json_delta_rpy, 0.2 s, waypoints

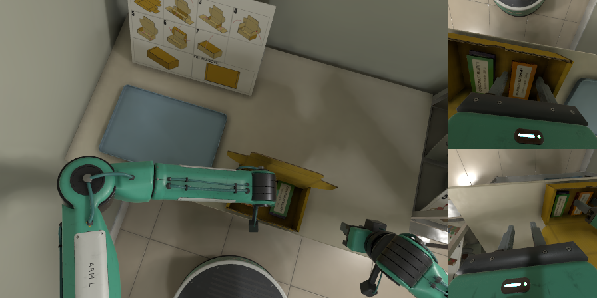R 519 -143 989, 23 10 -97, -14 99 7, 35. L 538 115 858, 0 0 -100, 2 100 0, 63. Base. Camera 443 180 1798, 21 6 -98, 30 -95 1

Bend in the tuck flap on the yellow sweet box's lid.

{"right": {"position": {"x": 12.4, "y": 16.3, "z": 59.1}, "rotation": {"roll": -4.3, "pitch": 2.5, "yaw": 19.9}, "grip": 0.37}, "left": {"position": {"x": -0.3, "y": 0.1, "z": 48.1}, "rotation": {"roll": -0.3, "pitch": -0.6, "yaw": -1.5}, "grip": 0.54}, "base": {"forward": 0.0, "left": -0.1, "turn_left": 0.0}}
